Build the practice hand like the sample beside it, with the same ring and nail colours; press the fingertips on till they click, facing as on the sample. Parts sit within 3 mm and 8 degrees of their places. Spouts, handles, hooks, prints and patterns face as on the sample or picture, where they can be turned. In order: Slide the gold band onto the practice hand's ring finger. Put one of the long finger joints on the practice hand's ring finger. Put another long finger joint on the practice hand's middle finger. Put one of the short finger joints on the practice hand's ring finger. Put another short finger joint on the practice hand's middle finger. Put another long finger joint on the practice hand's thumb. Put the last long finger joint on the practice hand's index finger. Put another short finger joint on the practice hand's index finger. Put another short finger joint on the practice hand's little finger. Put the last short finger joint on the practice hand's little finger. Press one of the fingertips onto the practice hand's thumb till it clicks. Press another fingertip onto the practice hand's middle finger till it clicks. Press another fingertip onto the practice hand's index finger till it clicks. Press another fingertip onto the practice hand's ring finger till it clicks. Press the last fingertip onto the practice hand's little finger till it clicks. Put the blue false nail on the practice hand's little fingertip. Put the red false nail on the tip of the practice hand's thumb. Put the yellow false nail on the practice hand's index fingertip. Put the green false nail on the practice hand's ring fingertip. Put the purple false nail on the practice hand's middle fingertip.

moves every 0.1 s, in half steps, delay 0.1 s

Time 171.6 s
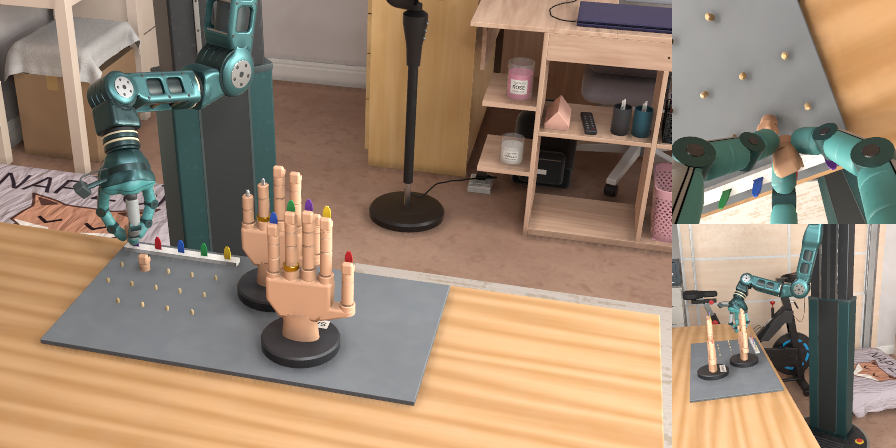C528 R415710637500600500465500594012t500487651i513507651m487507651e455662708

R586432475t500516491i475487483m525487482
R586432475t500517491i474487482m526486481
R586434475i474487482m527486481
R586434473i474487482m527486481
R586434473500502500500t500511494i480491488m521490487
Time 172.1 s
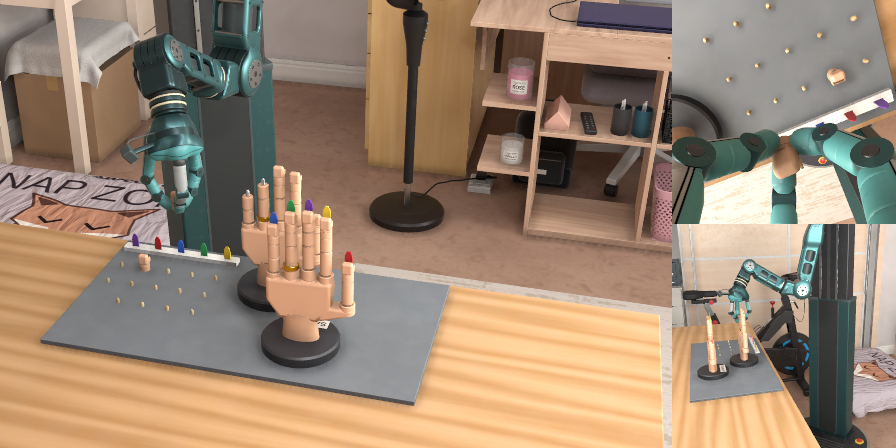C528 R437691630500600500465500594011t500488650i512507650m487507651e459662706

R588432473t500510495i482492489m519491488
R590438473i482492489m519491488
R592446473i481492489m520491488
R590460475i481492489m520491488
R582474477i481492489m520491488
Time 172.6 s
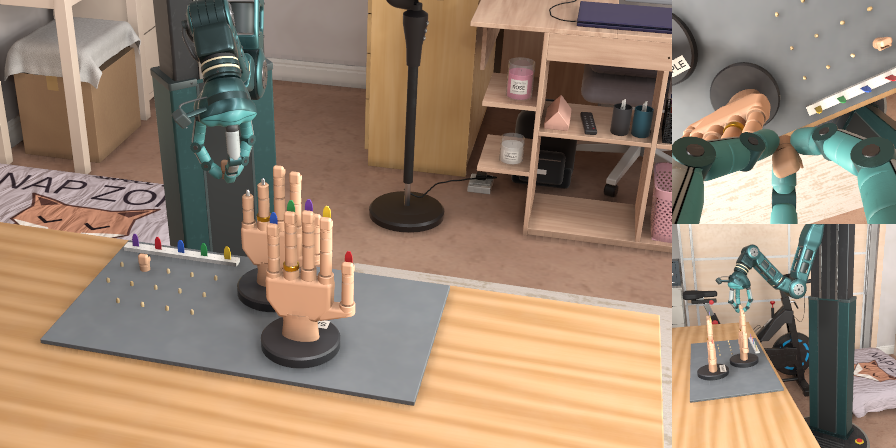C528 R460674623500600499466500594012t500487651i513507651m487507651e464659694

R558490485i481492489m520491488
R534498492i481492489m520491488
Ri481492489m520491488
R506502500i481493489m520491488
Ri481493489m520491488
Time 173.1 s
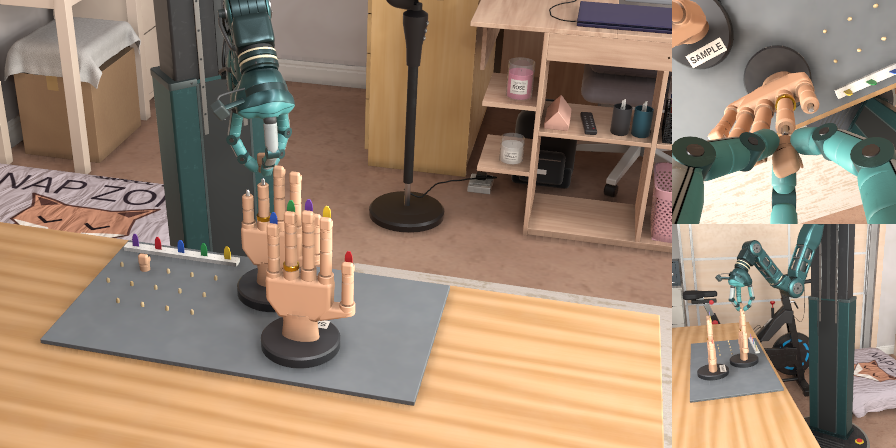C528 R472670619500600500466500594012t500487651i513507651m487507651e469657688

R504504500i481493489m520491488
R504506500500502500500i481493489m520491488
R504512500500504500500i481493489m520491488
R502520498500508500500t500510495i481493489m520491488
R504524498i481493489m520491488
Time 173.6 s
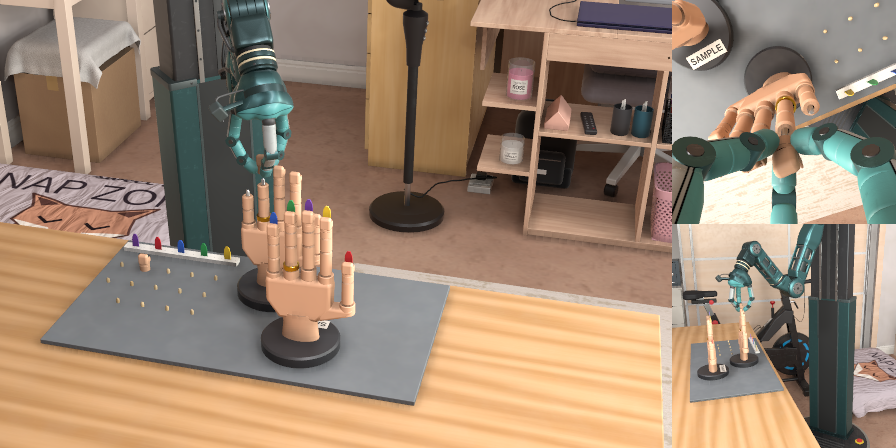C528 R472671619500600500467501594012t500487651i513507651m487507651e469657689

R504524500i481493489m520492488
R506522500i481493489m520492488
R506524500t500512494i478492487m523490486
R506530500502500502500t500514492i476491485m525489483
R504534498t500516491i474490483m527487481
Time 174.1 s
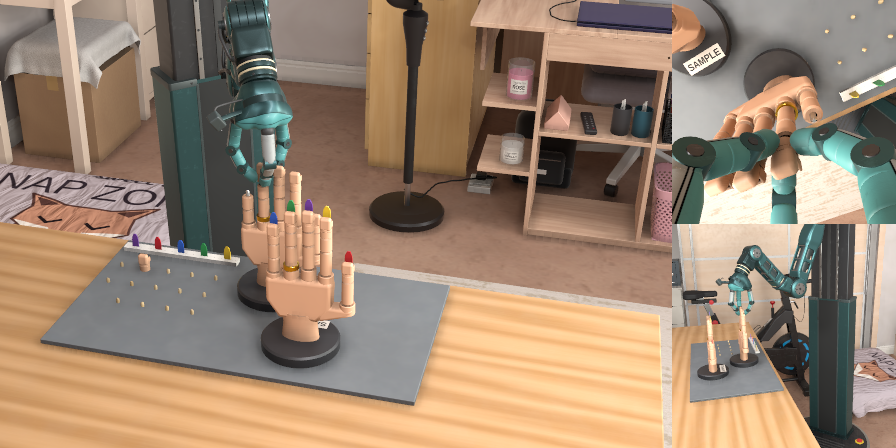C528 R472675619501600499470502595011t500487650i512507650m487507651e469658691

Rt500518489m525485482
R506528500t500517490
hold
hold
R506512500
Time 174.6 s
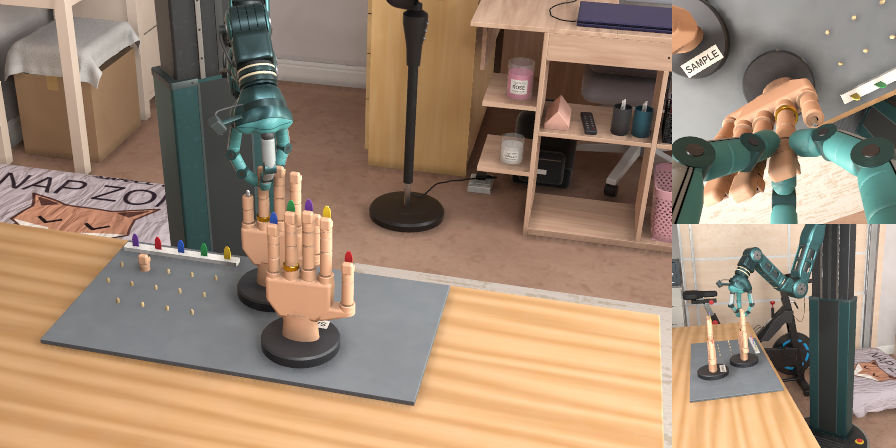C528 R472676618500600498470502595010t500488650i511507649m487507650e468658692

R506504500t500513493i482490489m520489488
R506504500t500505498i494496497m507496497
Rt500499500i500500499m501500500
Ri501500500m500500499
Rt500498500i501501500m499500500
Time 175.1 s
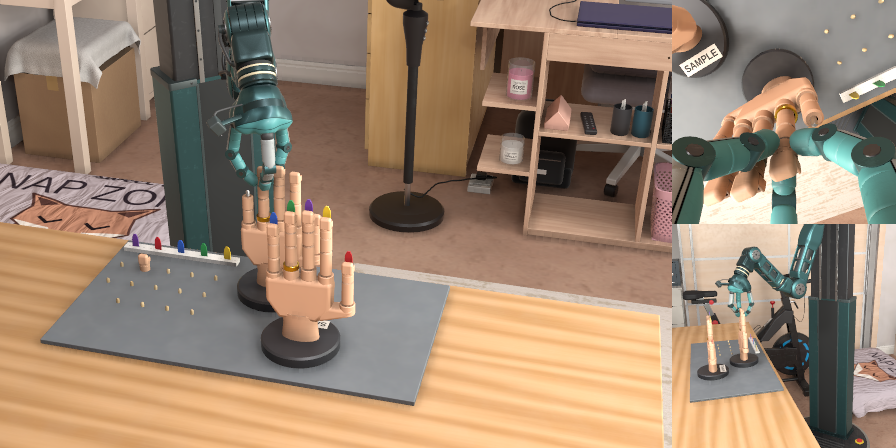C528 R472676618500600500470500595013t500487650i512507650m486508651e469658692

Rt500498500i501501500m499501500
Rm499501500
Rt500499499
hold
hold
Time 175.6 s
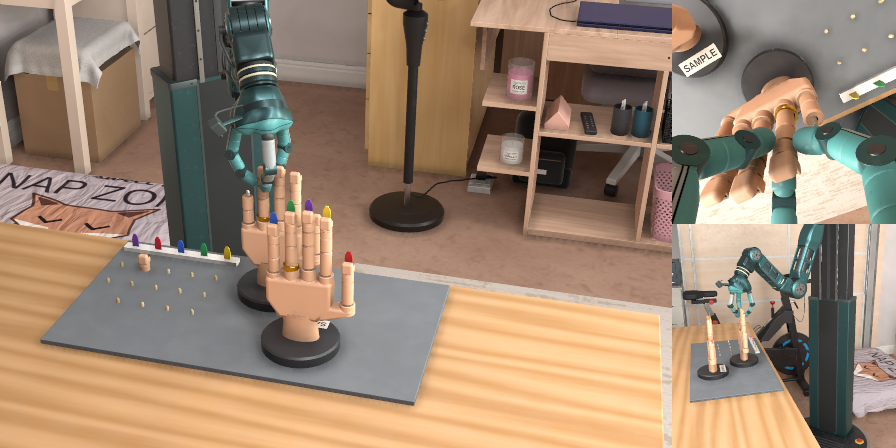C528 R472676618500600500470500595017t500484650i514508650m484509651e469658692

hold
Rt500497503i503502503m500500502
Rt500499503i501500503m501499502
Rt500500502m502499501
Rt500504501i497498501m504498500
Rt500502499i497498498m504498498
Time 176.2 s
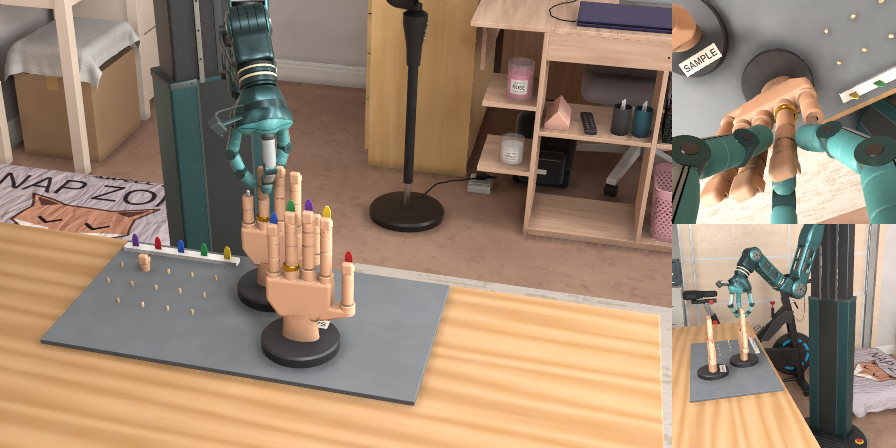C528 R472676618500600500470500595019t500482652i516509653m485509653e469658692

Rt500506497i491495495m510494495
R504502500500498500500t500509495i488493492m514492492
R504502498500492500500t500508496i489494494m512493493
R506502498500486500500m513493493
R506500500500484502500
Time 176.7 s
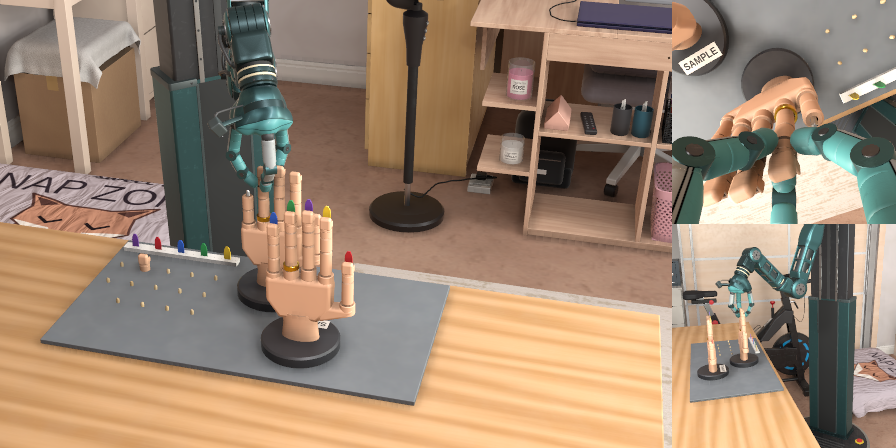C528 R472676618500600500467500595012t500486651i513507651m487507652e468658692

R504500500500484502500t500506497i491495495m510494494
R504502500500490500500t500502499i497498498m503498498
Rt500499500i501500500m499500500
Ri501501500m499501500
Rt500498500i502501500m499501500
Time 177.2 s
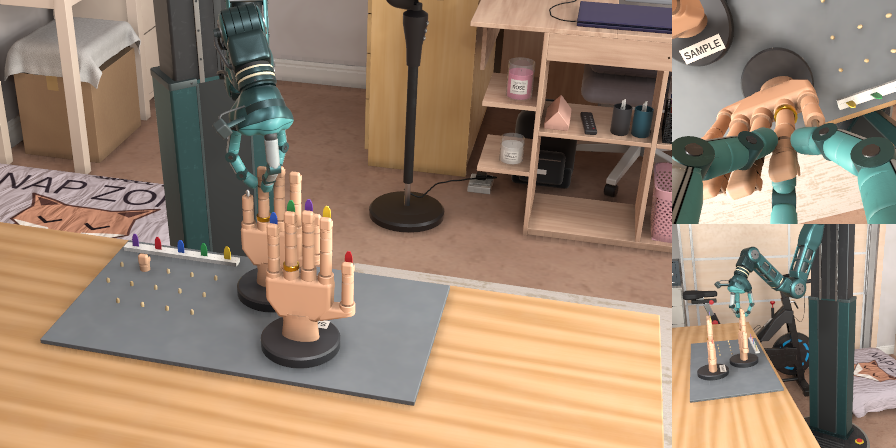C528 R472676618500600500458501591014t500485651i513508651m486508652e468658691

R506502500t500498500i502501500m498501500
Rt500497500i503502500m497502500
Ri502501500m498501500
Rt500497501i502501501m497502500
Rt500497501i502501501
Rt500497501i502501501
hold
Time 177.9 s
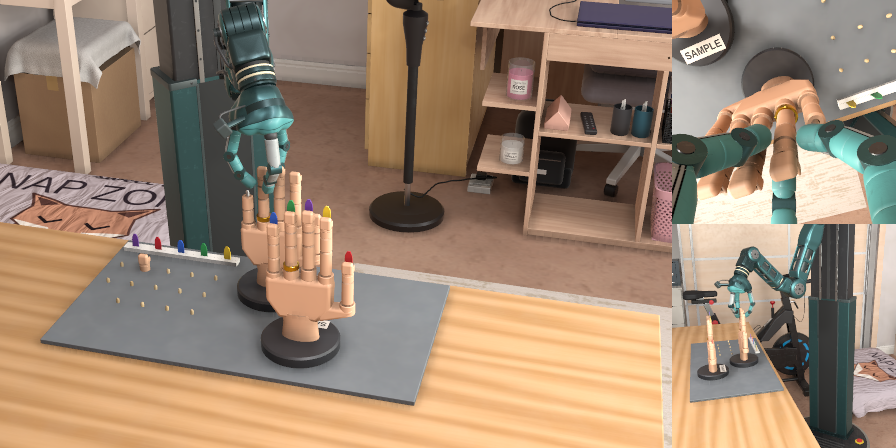C528 R472676618500600499458501591025t500480652i517510652m481511652e468658691

Ri502501500
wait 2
R504486502
R504468502
R502452500
R498444502
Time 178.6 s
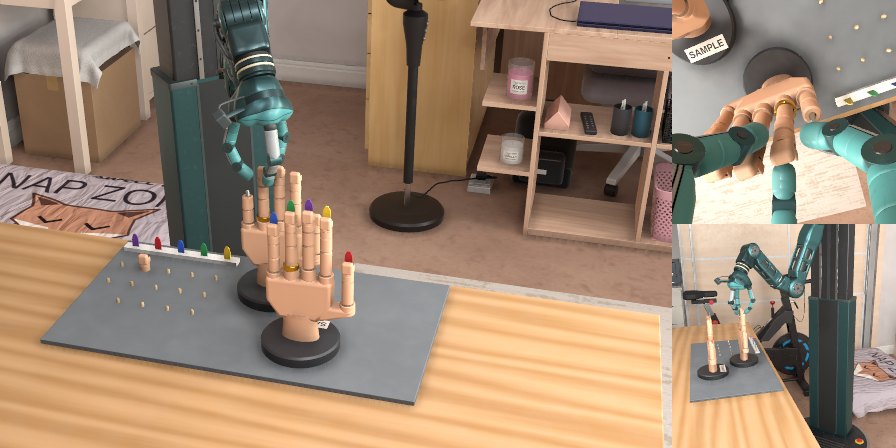C528 R472671618500600499458501591028t500478652i519511652m481511652e468657689

R478456510
R456480517502502502500
R436516525502504502500
R426546529502504500500
R424566529500504500500
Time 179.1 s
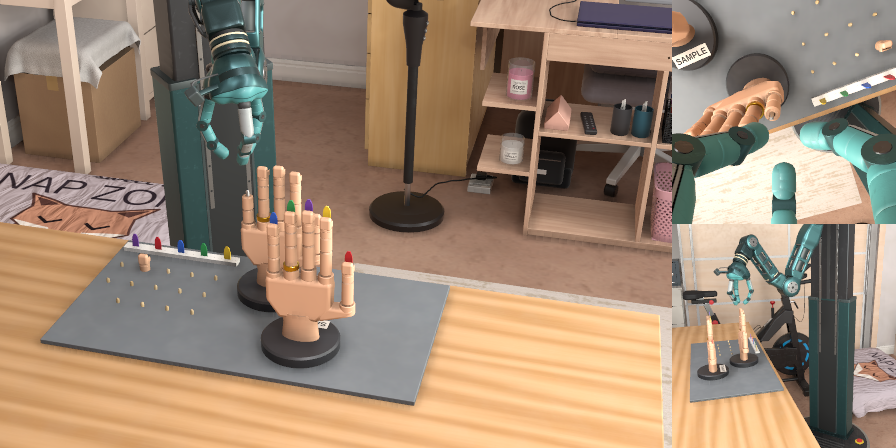C528 R460666622500600500460500591028t500478652i519511652m481511652e464656686

R426576527500504500500
R430580527500504502500
R430580525500504502500
R430580525500504502500
R430580527500504502500
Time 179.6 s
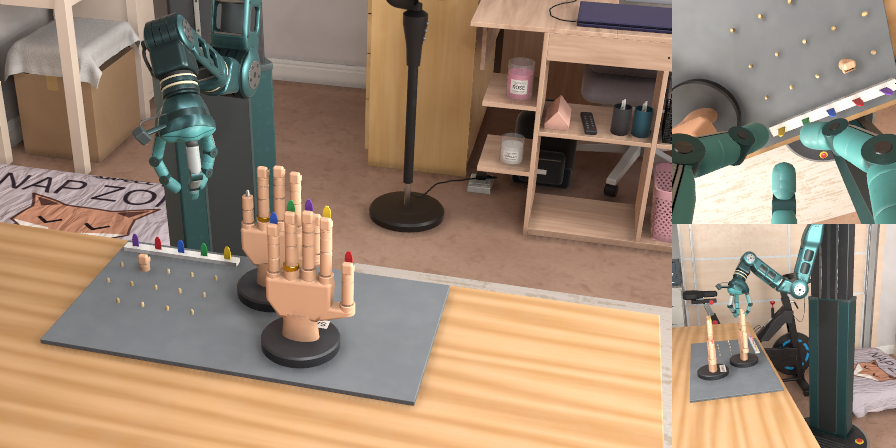C528 R439686629500600500463500593028t500478652i519511652m481511652e459661702

R430578527500504502500
R430578525500504502500
R442582521
R458580517500502502500
R478560510
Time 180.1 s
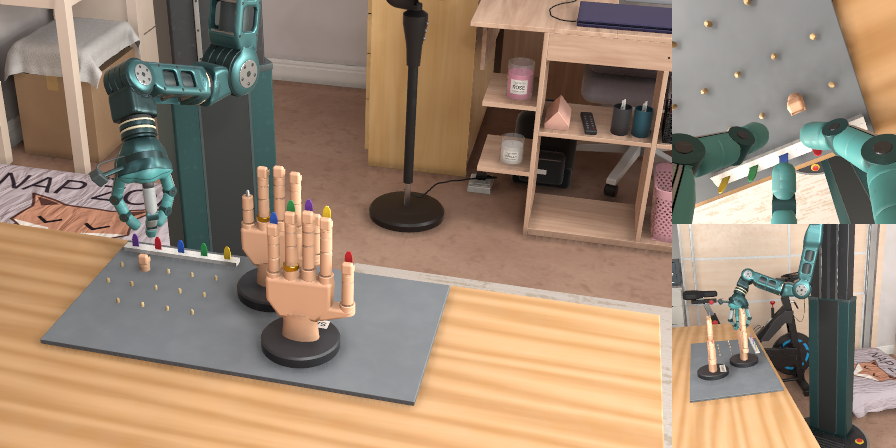C528 R420708636500600500466500594028t500478652i520511652m481511652e457662709

R496536504
R504516500
R506506500500500500500
hold
hold
hold
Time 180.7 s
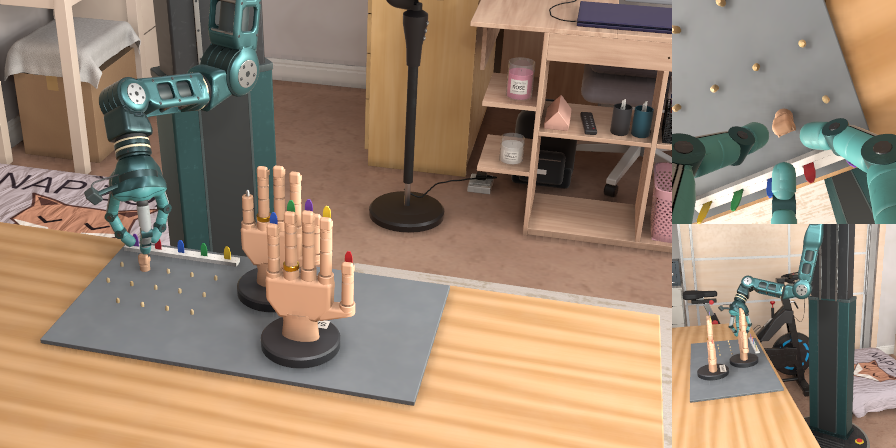C528 R418715637500600500467500594028t500478652i520511652m481511652e457662709

hold
R504516500500496502500
R504532498500494502500
R504542500500496500500
R504542500
R504534502
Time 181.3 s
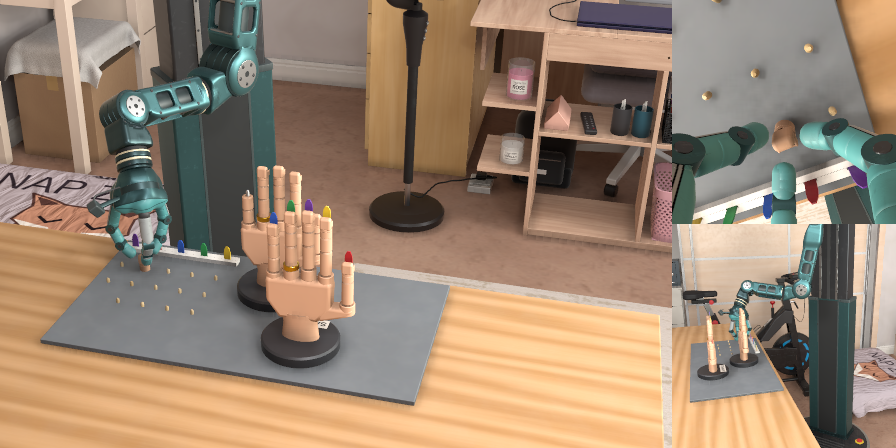C528 R418721636500600500464500593028t500478652i520511652m481511652e456662709

R504524502
hold
hold
R504502500
Rt500505500i497498500m504498500
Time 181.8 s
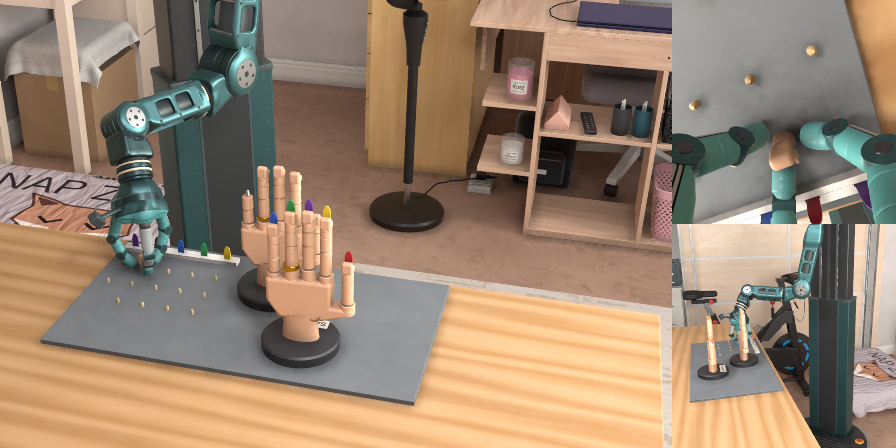C528 R418725636500600500464500593028t500478652i520511652m481511652e456662709

hold
Rt500505500i497498500m504498500
Rt500504500i496498500m504498500
Rt500501500m504498500
Ri496498501
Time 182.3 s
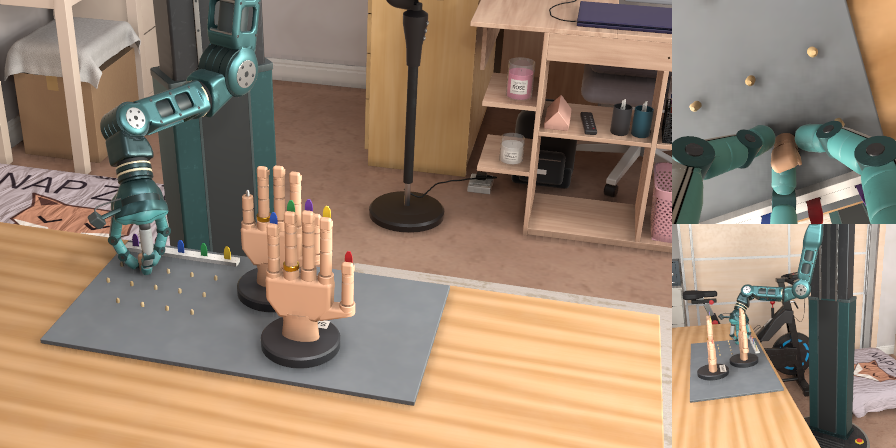C528 R418725636500600500464500593018t500484653i515509652m485509653e456662709

Rt500506498i496497498m506497497
Rt500515493i485491491m516491490
Rt500522488i477486483m525486482
Rt500518489m524486483
Rt500516491i480488486m523487484
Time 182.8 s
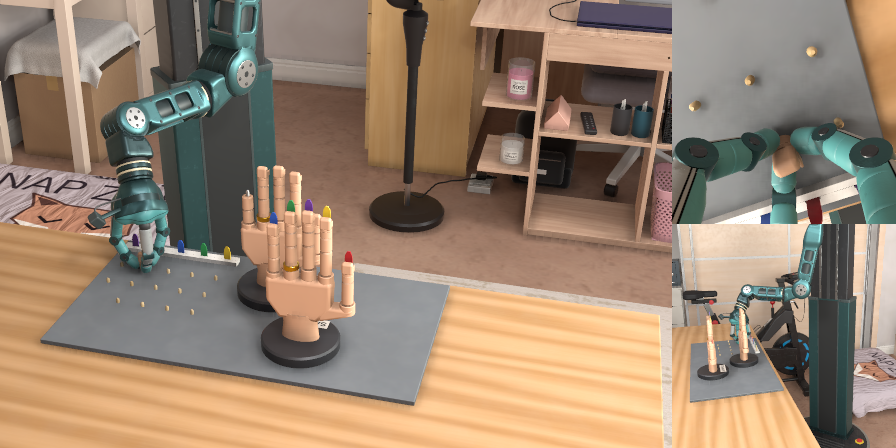C528 R417725636500600500464500593011t500488651i512507651m487507652e456662709

Rt500517491i478487485m525486483
Rt500518489i476486483m527485480
Rt500519489
Ri476487483
R504496502
R504488502
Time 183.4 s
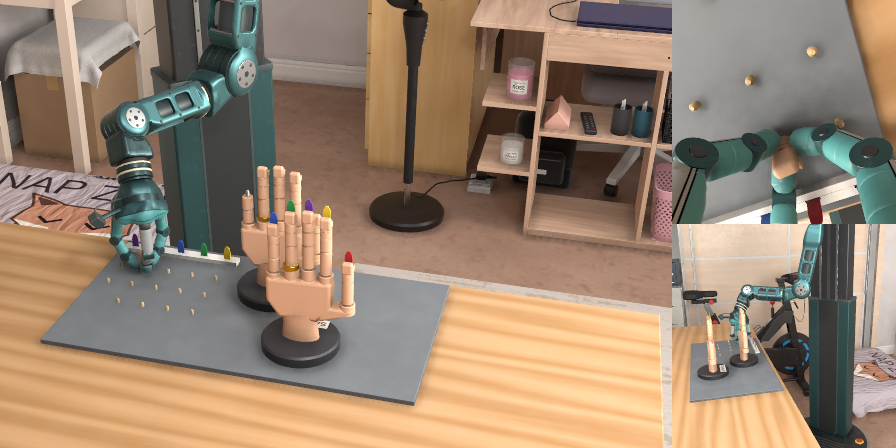C528 R418725636500600500464500593011t500488651i512507651m487507652e456662709

R506474500
R512458498
R524448494
R540444489
R556440483
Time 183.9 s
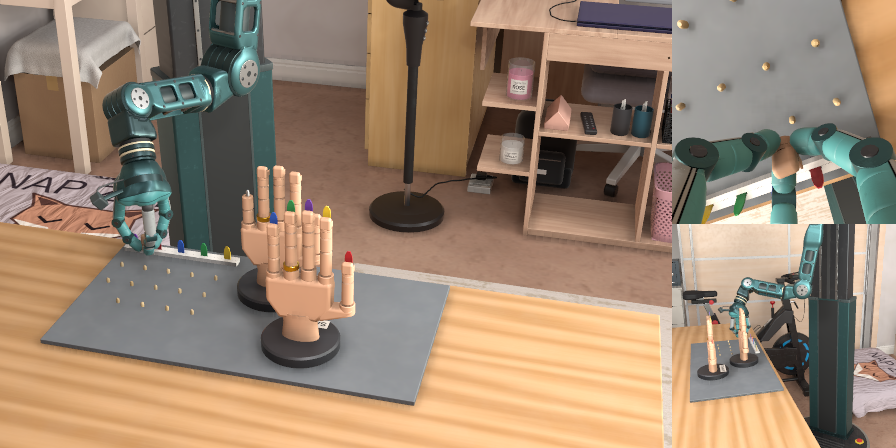C528 R420715635500600500464500593011t500488651i512507651m487507652e457662709

R568434479
R574432477t500518490i476488483m527485480
R576432477i476488483
R576432477i476488483m527485480
R574430475502502500500i476488483m527485480
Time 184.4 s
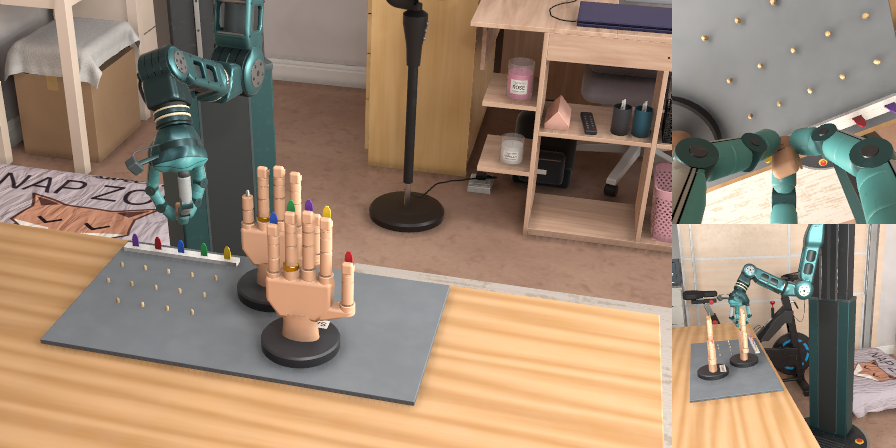C528 R438696630499600500464500593011t500488651i512507651m487507652e460662708

R576432475i476488483m527485480
R578434475i476488483
R580444475i475488483m528485479
R578458475i475488483
R564476481i475488483
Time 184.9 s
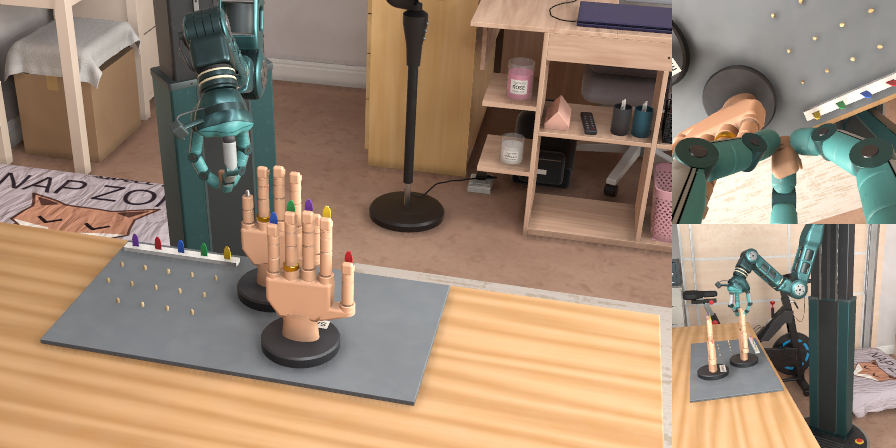C528 R458678623499600500465500594011t500488651i512507651m487507652e463660697

R542490489i475488483
R524500494i475488483
Ri475489483
Ri475489483m528485479
Ri475489483m528485479
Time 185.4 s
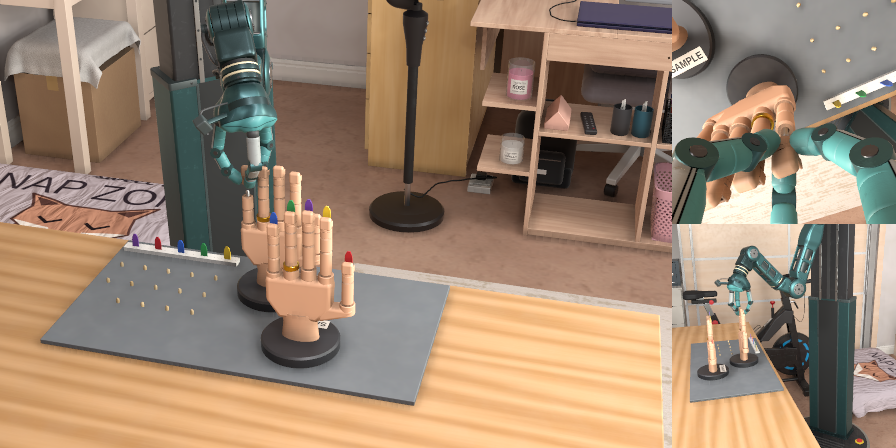C528 R465676620500600501465499594011t500488651i512507651m487507652e466658692

Ri475489483m528485479
R504508500500502500500i475489483m528485479
R504516500500506500500i475489483m528485479
R504522500500508500500i475489483m528485479
R504522500i475489483m528485479
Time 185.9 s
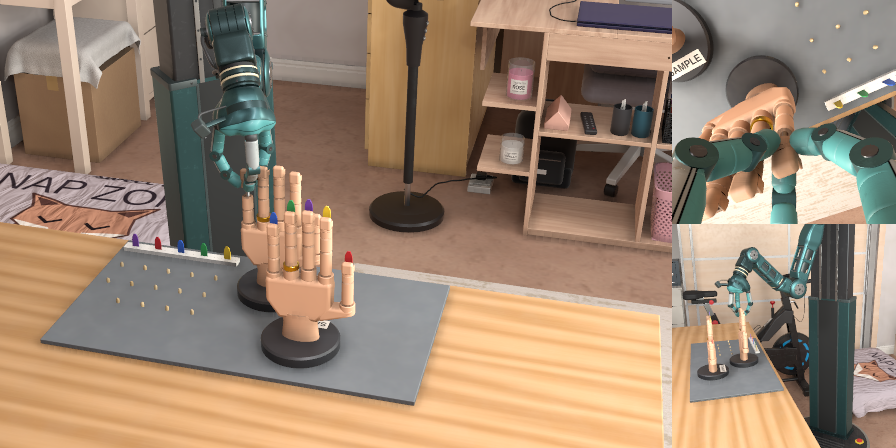C528 R465678620500600501468500595011t500488651i512507651m487507652e466659693

R504520500i475489483m528485479
R504522500i475489483m527485480
R504526500i475489483m528485479
R504528500i475490483m528485479
R504526500i475490484m528485480
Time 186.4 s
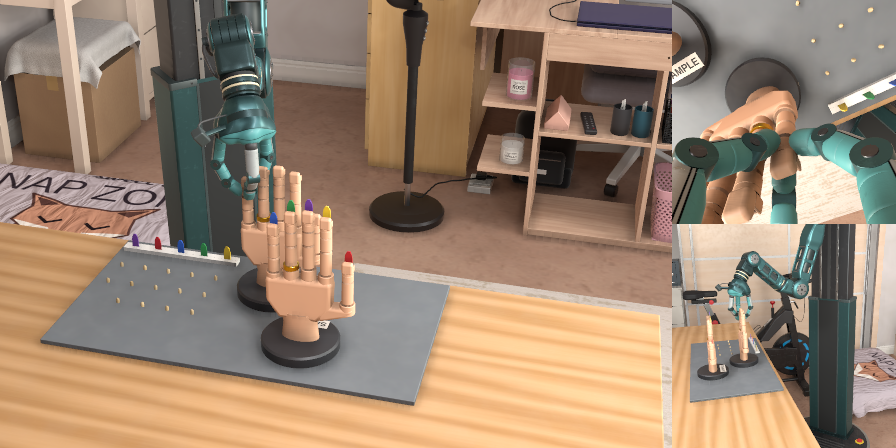C528 R465682620500600499469501595010t500488651i512507650m487507651e466659696

R504522500i475490484m528485480
Rt500520488m526485482
hold
hold
R504512500
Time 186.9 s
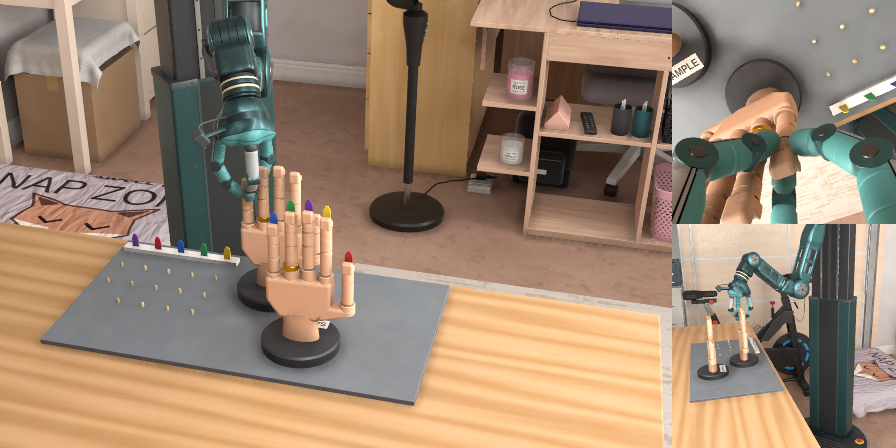C528 R465682620501600499469501595010t500488651i512507650m487507651e466659696

R504502500t500515491i482489488m521488487
R504502500t500505498i493496497m508496497
Rt500499500i501500500m501500500
Rm500500499
Rt500498499i501501499m499500499
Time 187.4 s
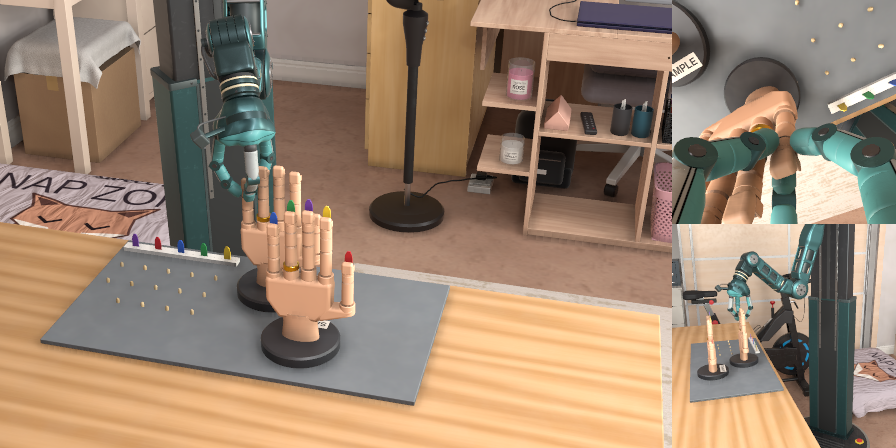C528 R465682620501600501469500595014t500486652i513507650m485508652e466659695

Rt500498499i502501499m499501499
Rt500497500i503502500m498501500
Rt500497500m498501500
Ri501501501
Rt500497501i502501502m499501501
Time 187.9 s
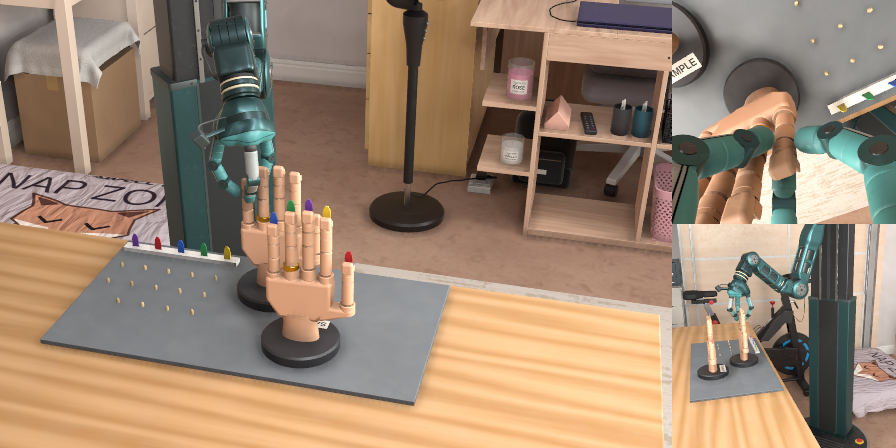C528 R465682620500600500469500595020t500482651i516509650m483510651e466659696

Rt500497501i502501502m498501501
Rt500497501i502501501
Ri502501501
R506500500
R506486500t500499500
R504470500t500502500i498499500m502499500
R502452502t500504500i496498500m504498500
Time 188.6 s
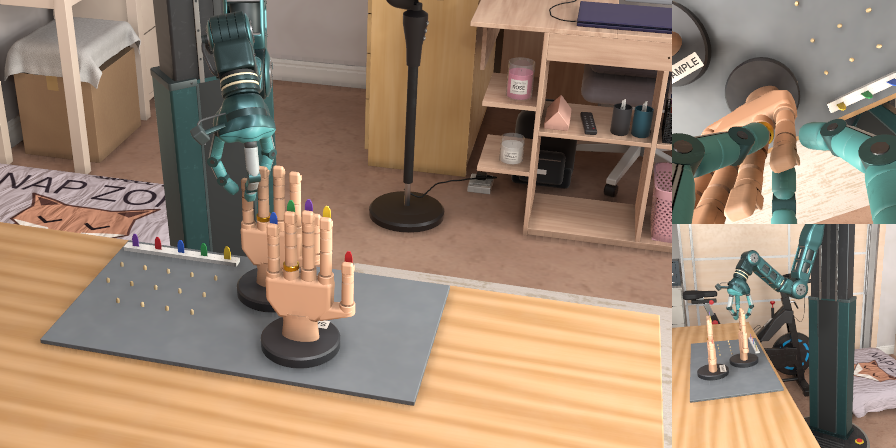C528 R465679620500600500469500595027t500478652i519511652m481511652e466659695

R498444508
R484460520i499499500m501499500
R468488534t500503499i496497498m504498498
R451526545500502502500t500501500i498499500m501499500
R443554553500504502500t500501499i497498499m502499499
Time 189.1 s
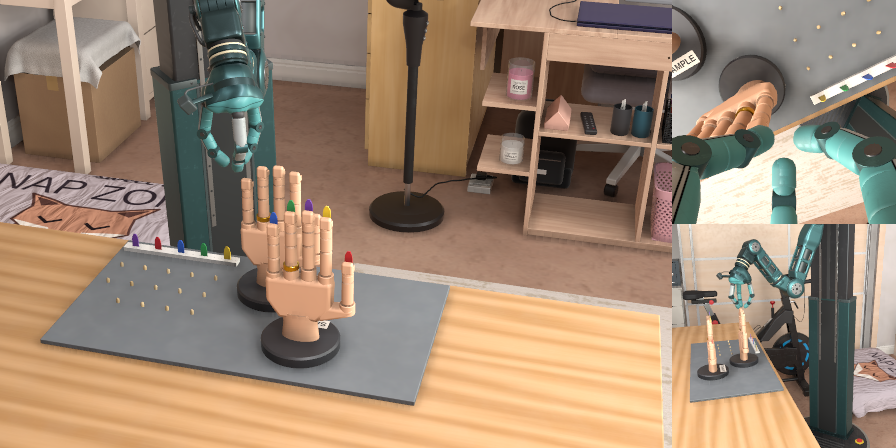C528 R459670625500600500469500595016t500483652i514508652m486508651e464658692

R443572557t500502499i497499499m502499499
R445578555500502500500t500501501i501500501m500500501
R445582551t500501500i498499499m501499500
R445584551500502502500t500501500i498499499m502499499
R447586549500504502500t500499501i501501501m500500501
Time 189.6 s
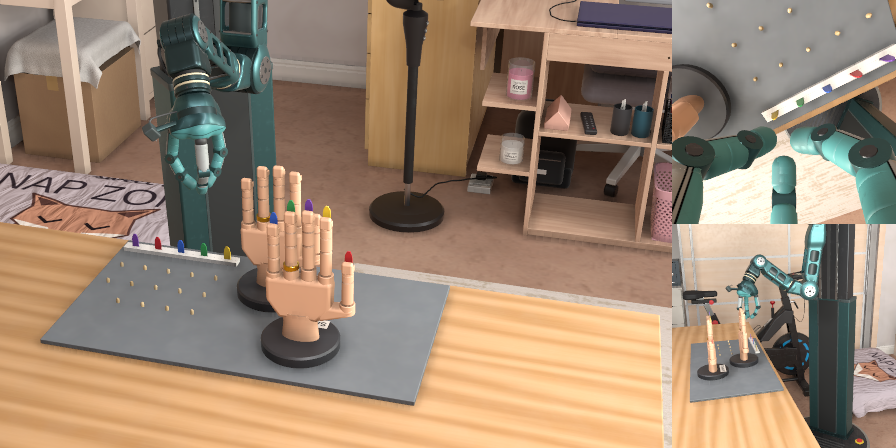C528 R442690640501600500471501596013t500485652i512507651m487508652e463663713

R453588543t500499501
R468590532
R484584518
R496558508
R504532502
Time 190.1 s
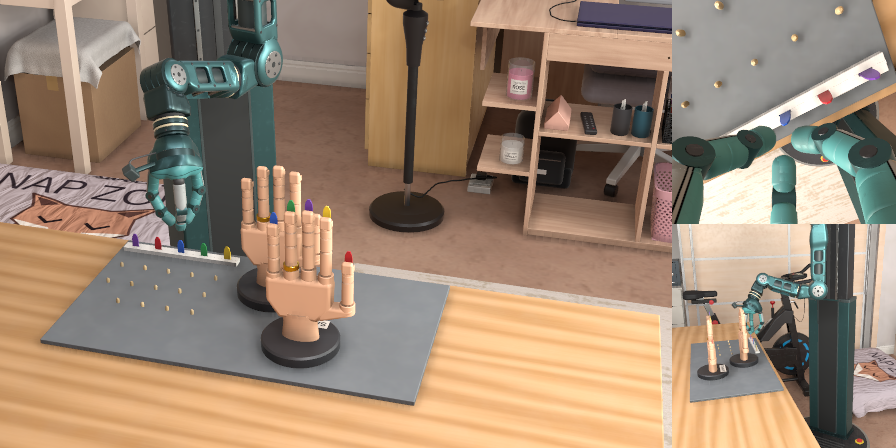C528 R432712648500600500473500596015t500484652i513508653m486508653e467663724

hold
hold
hold
hold
R502520500
R500538500502500500500
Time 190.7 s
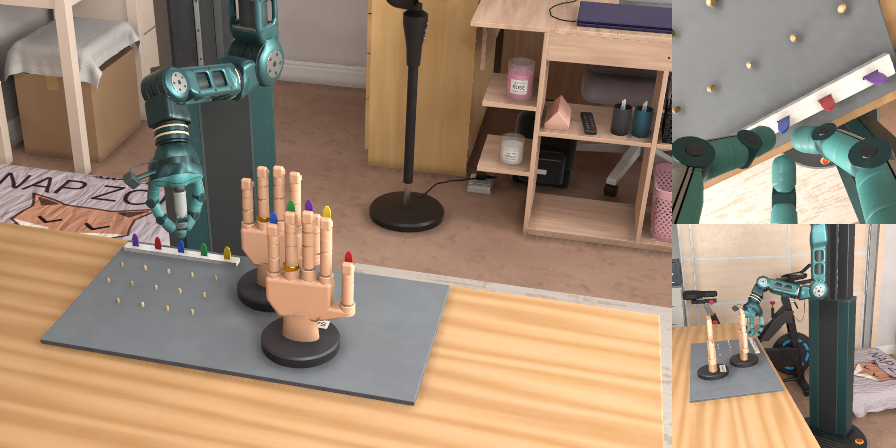C528 R432714648500600499473500596015t500484652i513508653m486508653e468663725

R500538500
R502528500
hold
R506506502
hold
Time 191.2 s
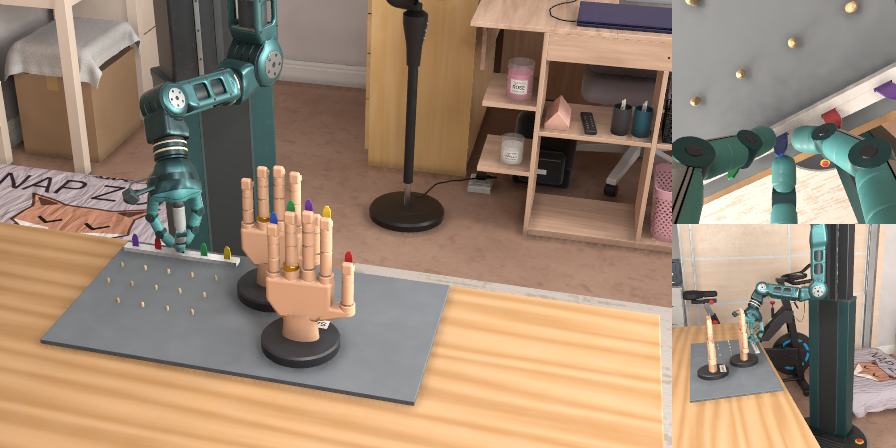C528 R431721648500600500473500596015t500484652i513508653m486508653e467663724

Rt500505500i495497500m505497500
hold
Rt500505500i495497500m505497500
Rt500505500i495497500m505497500
Rt500505500i495497500m505497500
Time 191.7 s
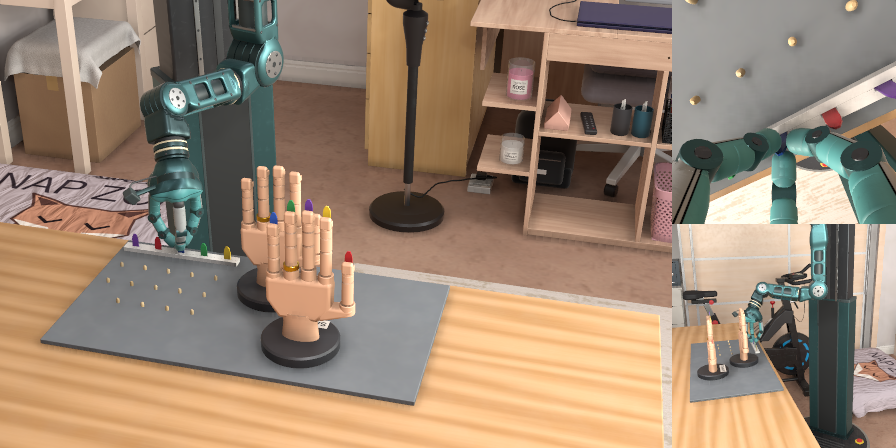C528 R431721648500600500473500596005t500489653i509505653m491505653e468663724

Rt500501500i498499499m502499499
Rt500503498i494497496m506496496
Rt500507495i490494493m510494493
Rt500507496i491495494m509495494
hold
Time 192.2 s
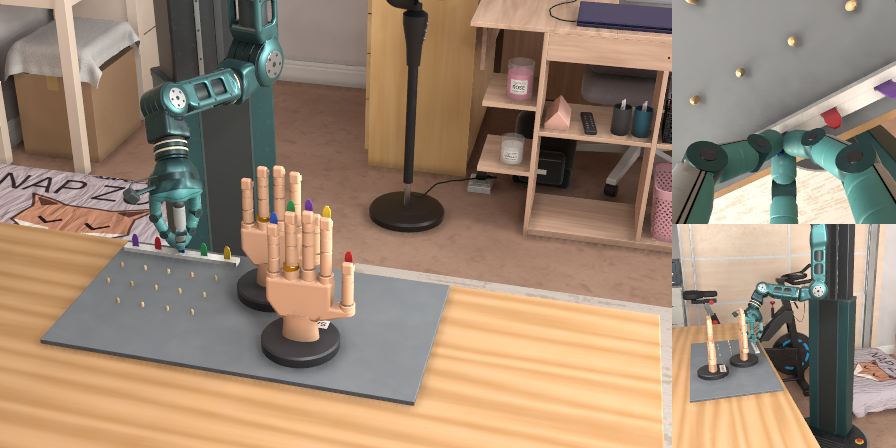C528 R431721648500600500473500596000t500491652i507504653m493504653e468663724

hold
R504492500i493496496
R506480500
R518466498
R534454496
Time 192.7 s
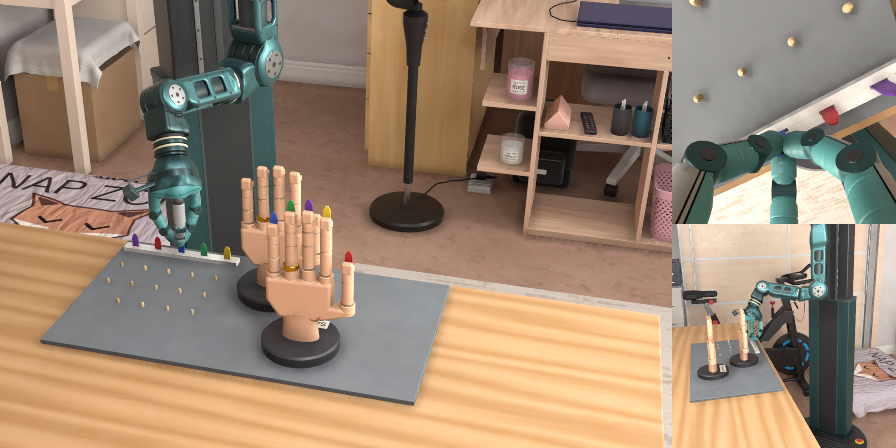C528 R431719648500600500473500596000t500491652i506504652m493504652e468663724

R554438495
R572428493
R582426491
R582426489
R580424485
